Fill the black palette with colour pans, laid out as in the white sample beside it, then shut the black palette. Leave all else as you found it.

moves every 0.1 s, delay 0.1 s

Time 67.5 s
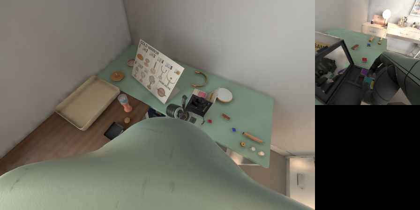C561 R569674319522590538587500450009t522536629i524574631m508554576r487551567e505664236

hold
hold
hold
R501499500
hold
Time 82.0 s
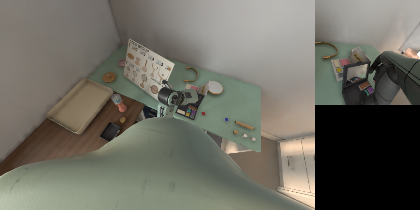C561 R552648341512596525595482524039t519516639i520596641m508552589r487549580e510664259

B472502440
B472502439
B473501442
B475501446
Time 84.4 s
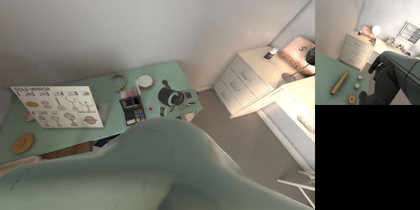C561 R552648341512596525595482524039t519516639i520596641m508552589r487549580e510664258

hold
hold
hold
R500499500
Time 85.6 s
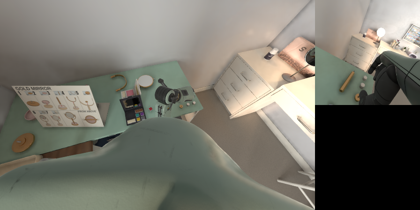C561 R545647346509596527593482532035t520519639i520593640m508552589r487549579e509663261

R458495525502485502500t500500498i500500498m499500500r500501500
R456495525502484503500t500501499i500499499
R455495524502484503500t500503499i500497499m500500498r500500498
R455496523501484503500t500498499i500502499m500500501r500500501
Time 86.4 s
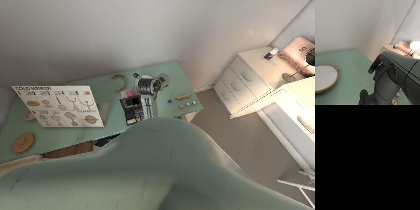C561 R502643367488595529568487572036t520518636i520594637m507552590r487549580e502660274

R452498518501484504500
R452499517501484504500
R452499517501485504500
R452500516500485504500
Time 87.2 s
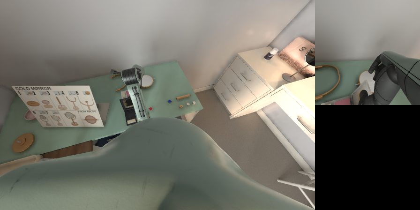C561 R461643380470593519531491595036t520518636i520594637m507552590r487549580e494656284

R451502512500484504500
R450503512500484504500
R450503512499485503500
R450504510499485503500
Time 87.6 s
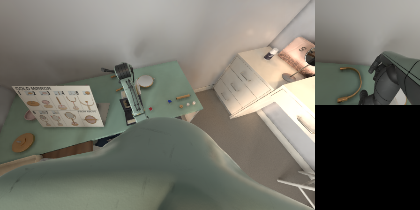C561 R439644385462592510508493599036t520518636i520594637m507552590r487549580e489652291

R450505510499485503500
R450506509499485503500
R450506508499485503500
R449507506499485503500
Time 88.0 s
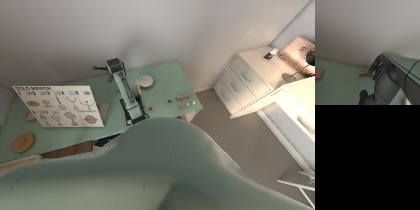C561 R413647389458591496483496598036t520518636i520594637m507552590r487549580e480644300

R449508506499485503500
R450509505498485503500
R450509503498486503500
R452510501499486503500
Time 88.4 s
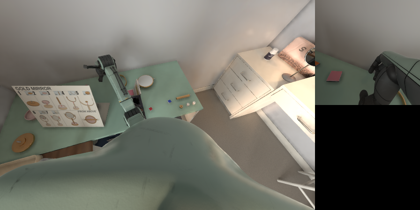C561 R393650390458589485463498593036t520518636i520594637m507552590r487549580e473638306

R454511499499487502500
R458512497499488502500
R462513495499489502500
R471512494499491502500
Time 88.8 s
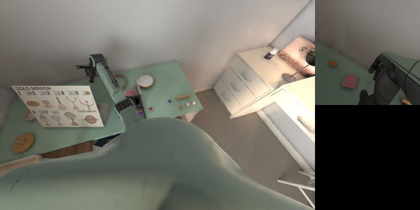C561 R373655389460588473444500583036t520518636i520594637m507552590r487549580e463626312

R480509494499494501500
R490506496500497501500
hold
hold
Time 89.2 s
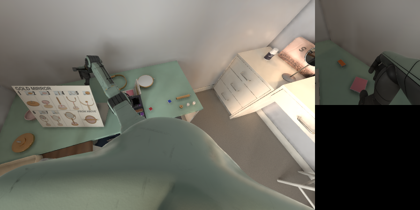C561 R363659386462587468435500576036t520518636i520594637m507552590r487549580e458619315

hold
hold
R500504500e500503501
R500511500e500510501
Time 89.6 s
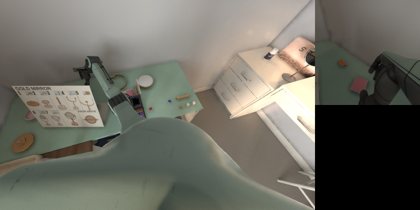C561 R363659386462587468436500576036t520518636i520594637m507552590r487549580e459619315

R500519500e500517501
R500523500e500520500
R500522500e500519500
R500519500e500518501
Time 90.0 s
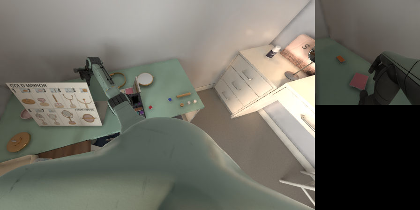C561 R363661386462587468436500576036t520518636i520594637m507552590r487549580e459619315

R501514500e500518501
Re500513501
hold
hold
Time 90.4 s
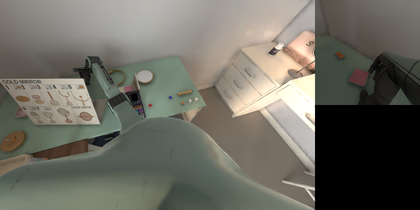C561 R363659386462587468436500576036t520518636i520594637m507552590r487549580e459619315

hold
hold
R491503499
R483506498
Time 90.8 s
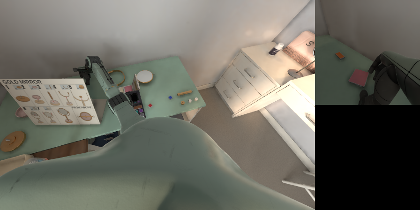C561 R363659386462587468436500576036t520518636i520594637m507552590r487549580e459619315

R480508497
R482509498
R489510499
R495510500
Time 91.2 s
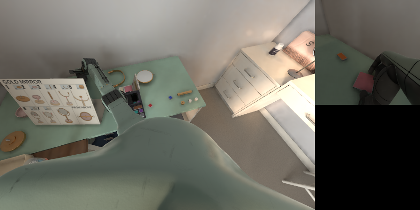C561 R355663385462587468435500576036t520518636i520594637m507552590r487549580e454613316

hold
R500501500500500500500
hold
R500501500
Rt500500501
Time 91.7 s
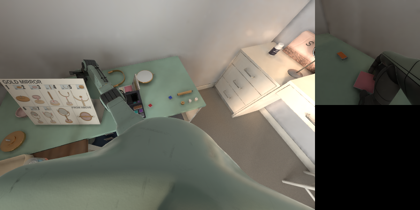C561 R354665385462587468435500576036t520518636i520594637m507552590r487549580e452611316

hold
Rt501502497i501498497
Rt502505493i502495493
hold
Rt499501501i499499501
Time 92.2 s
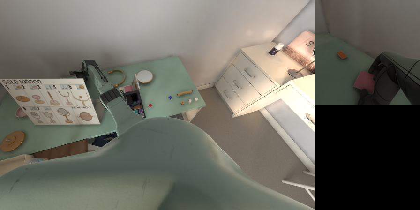C561 R354665385462587467435500576032t522521632i522591632m507552590r487549580e452611316

Rt498502504i499498504m501500497r500500497
Rm501500496r500500496
Rt500503498i501496498
Rm500500496r500500497
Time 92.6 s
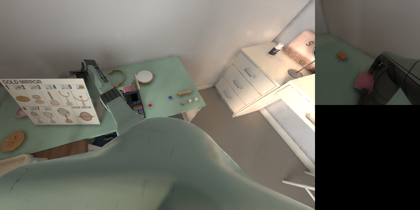C561 R354665385462587468435500576031t521522634i521591635m508552586r487549577e452611316

Rr500501497
Rt500504499m500500497
Ri500496499m500500498r500501498
R500499500t500505499m500501497r500500498
R502492500
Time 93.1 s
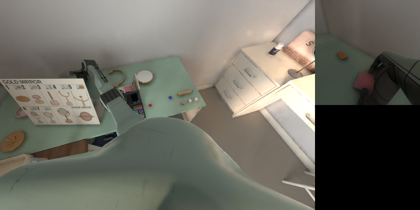C561 R354665385462587468435500576031t521522632i522590633m508552582r487550573e452611316

R506484500t501507498i501494498m500501497r500501497
R515481501
R522483501t501508498i501493498m500500497r500501497
R523487500
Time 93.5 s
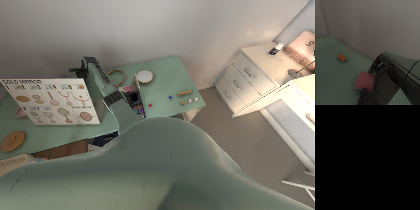C561 R358659385462587468436500576031t522522632i521590633m508554579r487551570e455615315

R520490501
R511494500
Rm500501499r500501499
hold
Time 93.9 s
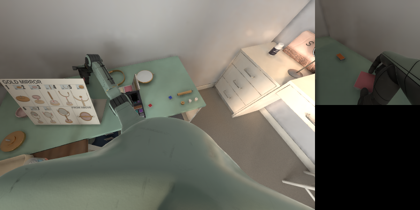C561 R365655385462587468436500576031t522522632i521590633m508553577r487551568e460621314

R500499501
hold
hold
R500499500
R500495500e500496500
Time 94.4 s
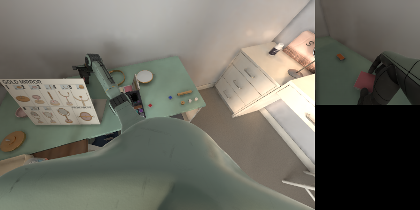C561 R365655385462587468435500576032t522522632i521590633m508554576r487552568e460621315

R500490500e500490500
R500484500e500485500
R500480500e500482500
R500477500e500481500
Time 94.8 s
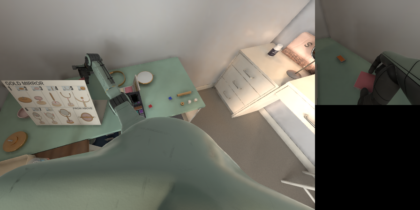C561 R365655385462587468435500576032t522522632i521590633m508554576r487552568e459620315

R501477500e500481500
R501480500e500481500
R500481500e500481500
R500482499e500482500
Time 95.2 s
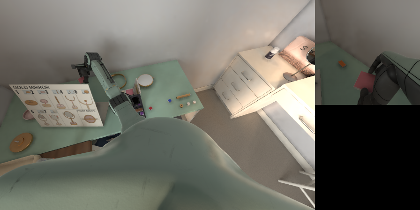C561 R365653385462587468435500576032t522522632i521590633m508554576r487552568e459620315

R500481499e500481500
R500481500e500480500
R500480500e500480500
R500481500e500481500
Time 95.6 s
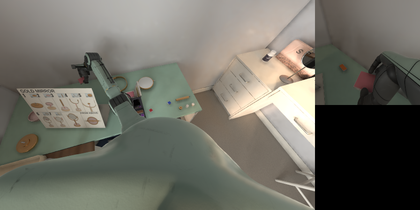C561 R365653385462587468435500576032t522522632i521590633m508554576r487552568e459620315

R500481500e500481500
R501482500e500481500
R501480500e500480500
R500479500e500480500
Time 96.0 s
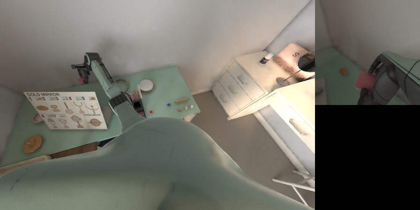C561 R365653385462587468435500576032t522522632i521590633m508554576r487552568e459620315

R500480500e500481500
R500481500e500481500
R500481500e500481500
R500481500e500481500
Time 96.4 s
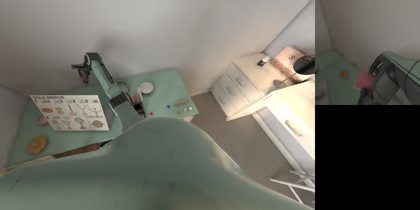C561 R365653385462587468435500576032t522522632i521590633m508554576r487552568e459620315

R500482500e500481500
R500481500e500481500
R501481500e500482499
R501482500e500482499
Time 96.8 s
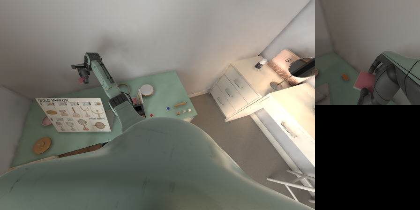C561 R365653385462587468435500576032t522522632i521590633m508554576r487552568e459620315

R500485500e500482499
R500489500e500484499
R500494500e500491499
hold
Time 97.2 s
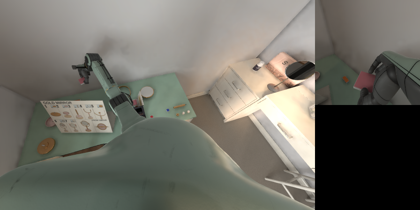C561 R365655385462587468435500576032t522522632i521590633m508554576r487552568e459620315

hold
hold
hold
R507492494500504500500
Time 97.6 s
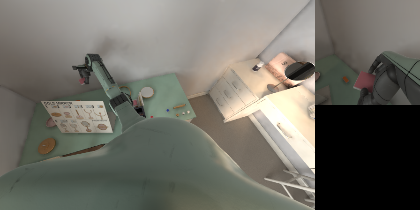C561 R365655385462587468435500576032t522522632i521590633m508554576r487552568e460621315

R514486488500508500500
R518483484499510500500
R520482483499511500500
R523482481499512499500
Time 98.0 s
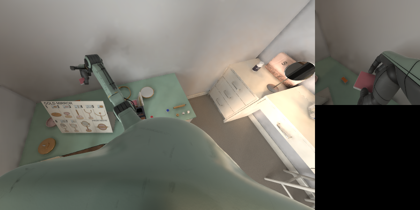C561 R371649381458586473446500584032t522522632i521590633m508554576r487552568e463629309

R526482479499513499500
R528482477499514500500
R531484473499515500500
R534487471499516499500
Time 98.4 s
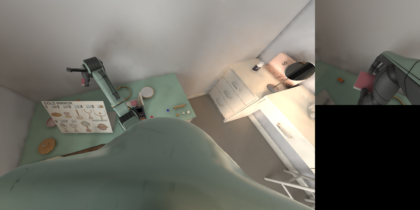C561 R383641372453586482465500594032t522522632i521590633m508554576r487552568e468640299

R536491470499516499500
R537496469499516499500
R537502469498517499500
R537507469498517499500
